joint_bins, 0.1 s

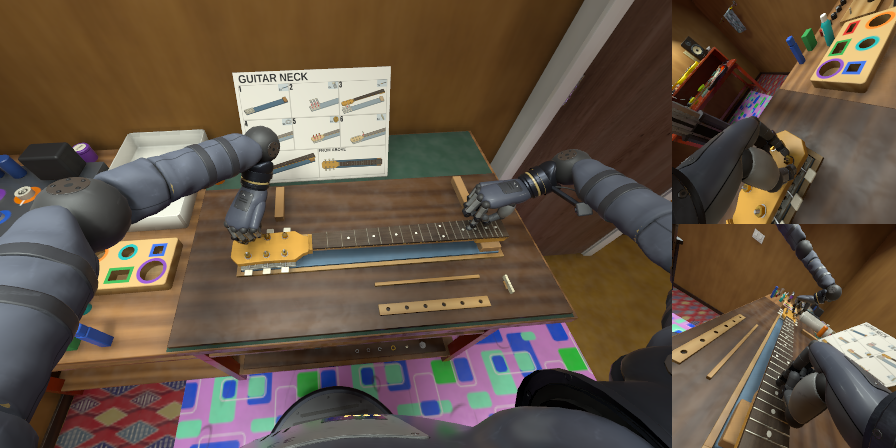R joints 43 61 -54 59 132 -86 -102, 469 -397 930, -7 34 -94, 9 94 33, 0, tips 21 44 80, 17 50 125, 6 43 75, -10 40 66, -22 39 60. L joints 76 10 -98 54 92 -110 -168, 529 133 923, 0 0 -100, 83 -56 0, 6, tips 16 -32 124, 16 -61 126, 7 -45 63, -10 -43 56, -22 -42 51. Torso joints 789. Base. Head -9 54. Camera 122 -11 1493, 58 -9 -81, -16 -99 0

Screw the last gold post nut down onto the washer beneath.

128 128 128 128 128 128 128 1 128 128 128 128 128 128 128 128 128 128 128 128 128 128 128 128 128 128 128 128 128 128 22 128 128 128 128 128 128 128 128 128 128 128 128 128 128 128 128 128 128 128 128 128
